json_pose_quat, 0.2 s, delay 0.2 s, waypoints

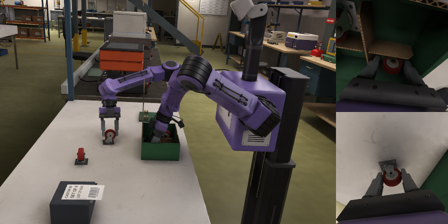R 624 -111 44, -7 34 -94, -98 -20 0, 49. L 434 -6 45, 34 1 -94, -1 100 0, 68. Base. Camera 466 1190 626, -7 -94 -33, -100 6 7
{"right": {"position": [0.624, -0.111, 0.044], "rotation": [0.111, -0.762, 0.624, 0.134], "gripper": 0.049}, "left": {"position": [0.434, -0.006, 0.045], "rotation": [0.174, -0.005, 0.985, 0.003], "gripper": 0.068}, "base": [0.000, 0.000, 0.000]}

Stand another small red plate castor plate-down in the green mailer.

{"right": {"position": [0.619, -0.124, 0.065], "gripper": 0.039}, "left": {"position": [0.434, -0.001, 0.074], "rotation": [0.174, -0.010, 0.985, 0.001]}}
